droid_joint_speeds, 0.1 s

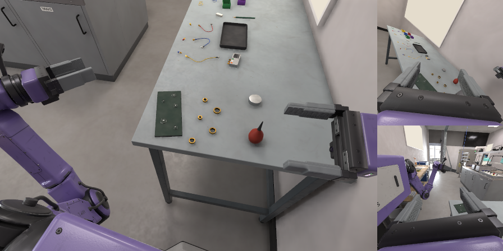R joints 168 23 -2 131 91 -92 55, 359 -85 325, -11 99 -7, 97 12 23, 94. L joints 16 9 -124 129 40 125 -62, 422 397 298, 82 -56 -7, -52 -80 29, 94. Torso joints 759. Camera 120 23 616, 56 19 -81, 32 -95 0

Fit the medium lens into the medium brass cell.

[-0.01, 0.00, 0.00, -0.01, 0.00, 0.00, 0.00, 0.00, -0.01, 0.06, -0.07, 0.01, -0.06, 0.00, 0.04, 0.00, 0.000]
